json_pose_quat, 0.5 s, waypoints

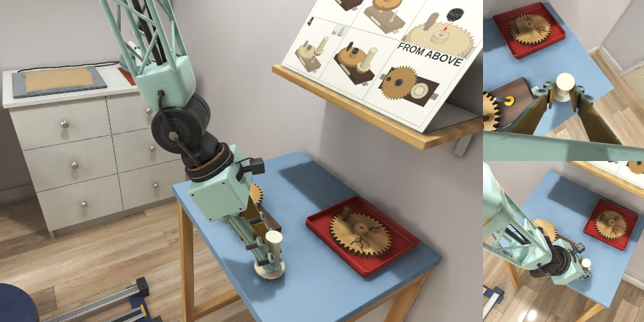R 780 -568 55, 43 -32 -85, -60 -80 0, 34. Camera 448 -948 594, 46 71 -53, 86 -50 6
{"arm": {"position": [0.780, -0.568, 0.055], "rotation": [0.087, 0.910, -0.307, 0.263], "gripper": 0.034}}

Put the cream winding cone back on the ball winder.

{"arm": {"position": [0.785, -0.559, 0.105], "rotation": [0.088, 0.911, -0.307, 0.261], "gripper": 0.025}}
